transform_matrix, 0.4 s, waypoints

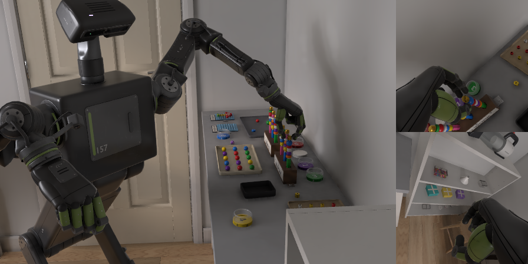R 389 -285 239, 0 1 -100, 99 16 1, 13, tips 17 27 106, 18 67 107, 7 44 74, -10 40 66, -21 39 60. L 286 535 163, -1 1 -100, -81 -59 1, 19, tips 15 -30 124, 24 -64 125, 6 -64 126, -10 -40 66, -21 -40 59. Base. Camera 1013 -620 660, -66 67 -34, 72 69 -4
right matrix: -0.157 0.988 0.005 0.389 0.988 0.157 0.007 -0.285 0.006 0.006 -1.000 0.239; gripper: 0.013; thumb: 0.017 0.027 0.106; index: 0.018 0.067 0.107; middle: 0.007 0.044 0.074; ring: -0.010 0.040 0.066; little: -0.021 0.039 0.060
left matrix: 0.590 -0.808 -0.012 0.286 -0.808 -0.590 0.007 0.535 -0.012 0.006 -1.000 0.163; gripper: 0.019; thumb: 0.015 -0.030 0.124; index: 0.024 -0.064 0.125; middle: 0.006 -0.064 0.126; ring: -0.010 -0.040 0.066; little: -0.021 -0.040 0.059
base: 0.000 0.000 0.000

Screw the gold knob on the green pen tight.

right matrix: -0.157 0.988 0.006 0.389 0.988 0.157 0.008 -0.285 0.007 0.007 -1.000 0.239; ring: -0.010 0.041 0.065
left matrix: 0.976 -0.217 -0.005 0.288 -0.217 -0.976 0.004 0.537 -0.006 -0.003 -1.000 0.163; gripper: 0.018; thumb: 0.015 -0.031 0.124; index: 0.024 -0.063 0.125; middle: 0.006 -0.062 0.126
